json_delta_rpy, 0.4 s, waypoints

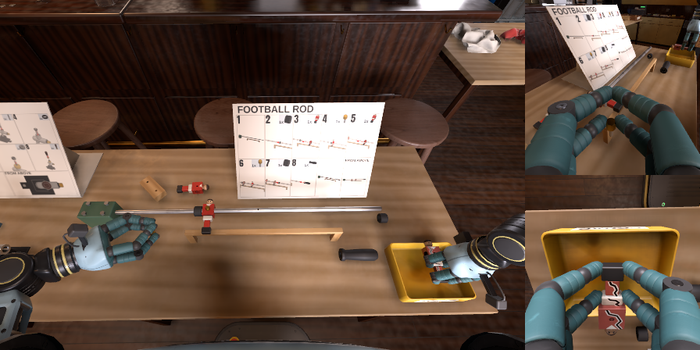R 270 -431 81, 1 0 -100, 0 100 0, 17, tips 19 -16 130, 19 17 131, -19 17 131, -19 -19 131. L 336 248 185, 51 -82 -27, -85 -52 0, 0, tips 19 5 131, 19 -6 131, -19 -13 131, -19 10 131. Base. Head 0 54. Camera 123 -1 691, 58 0 -81, 0 -100 0

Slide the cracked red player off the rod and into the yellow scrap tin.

{"right": {"position": {"x": -9.9, "y": -2.3, "z": -0.2}, "rotation": {"roll": 0.0, "pitch": 0.2, "yaw": 0.8}, "grip": 0.03, "thumb": {"thumb_x": -0.1, "thumb_y": 19.3, "thumb_z": -8.5}, "index": {"index_x": 0.0, "index_y": -29.6, "index_z": -16.2}, "middle": {"middle_x": 0.0, "middle_y": -31.4, "middle_z": -17.6}, "ring": {"ring_x": 0.0, "ring_y": 30.6, "ring_z": -16.1}}, "left": {"position": {"x": -0.2, "y": 0.1, "z": 0.0}, "rotation": {"roll": 0.5, "pitch": 0.2, "yaw": -0.8}, "thumb": {"thumb_x": 0.0, "thumb_y": -8.2, "thumb_z": -3.0}, "index": {"index_x": 0.0, "index_y": 11.9, "index_z": -5.0}, "middle": {"middle_x": 0.0, "middle_y": 12.2, "middle_z": -5.1}, "ring": {"ring_x": 0.0, "ring_y": -12.0, "ring_z": -5.0}}, "base": {"forward": 0.3, "left": 0.4, "turn_left": 0.0}, "head": {"pan": 0.1, "tilt": -0.1}}
